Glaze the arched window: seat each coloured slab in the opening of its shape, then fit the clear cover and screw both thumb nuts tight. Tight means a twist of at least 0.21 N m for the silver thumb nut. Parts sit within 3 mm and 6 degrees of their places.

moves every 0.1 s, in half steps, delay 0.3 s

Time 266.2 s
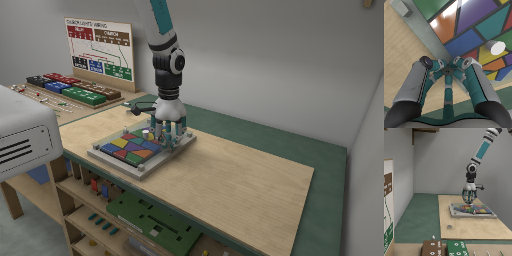C526 R487593415500600500558500581022t500481646i517494646m511515646r490517647l482495646e456443372

R500496496500608500500
R500496494500606500500
R500496494500606500500
R500496496500606500500
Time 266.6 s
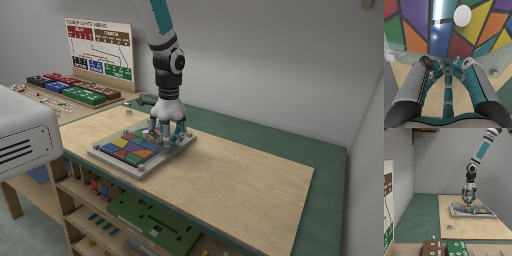C526 R487593415500600500599500515022t500481646i517494646m511515646r490516647l482494646e456443372

R500496496500606500500
R500496496500608500500r504486493
R500496496500608500500
R500496496500606500500
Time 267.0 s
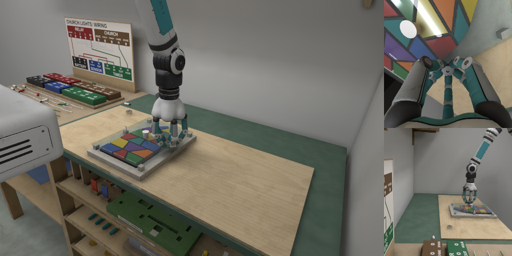C526 R487593415500600500581500441022t500481646i517494646m511515646r490516647l482494646e456443372

R500496496500606500500
R500496496500598500500
R500496496500586500500
R498496496500560500500
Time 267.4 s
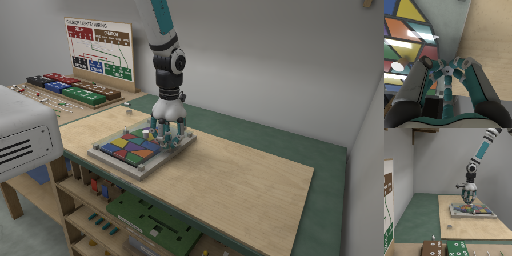C526 R487593415500600500514500401022t500481646i517494646m511515646r489516647l482494646e456443372

R498496498500526500500m495492496
R500496498500506500500
hold
hold
